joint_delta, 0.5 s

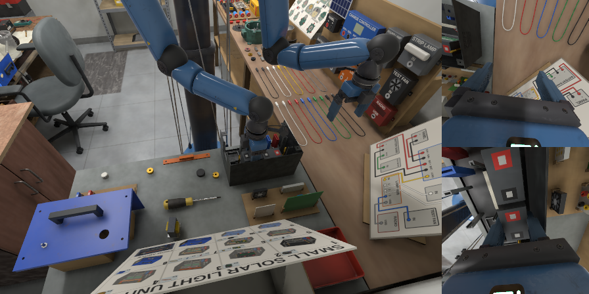R joints -45 20 66 0 -87 135, 415 121 102, 0 0 -100, 100 0 0, 47. L joints 36 8 107 0 -115 -36, 396 443 231, 0 0 -100, 0 100 0, 94. Torso joints 845. Base. Camera 861 -78 726, -63 12 -76, 20 98 -1

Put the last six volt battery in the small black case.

R499504476500521501490 L500499501500500500500 B500500500
